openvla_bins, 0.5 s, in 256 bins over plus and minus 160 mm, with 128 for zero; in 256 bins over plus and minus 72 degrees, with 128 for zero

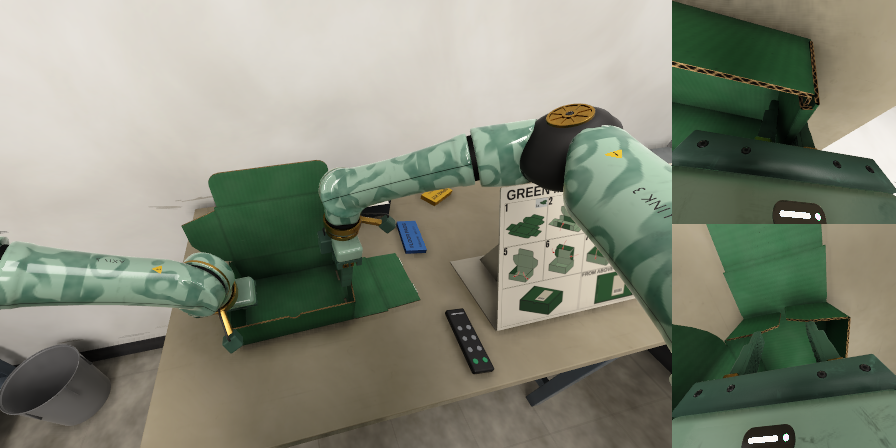R 11 96 606, 0 72 70, 26 67 -69, 59. L -211 173 597, -7 41 91, -97 18 -15, 17. Base. Camera 568, 0 -73 -68

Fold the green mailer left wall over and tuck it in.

128 128 128 128 128 128 139 129 132 132 128 128 128 22 128 128 128
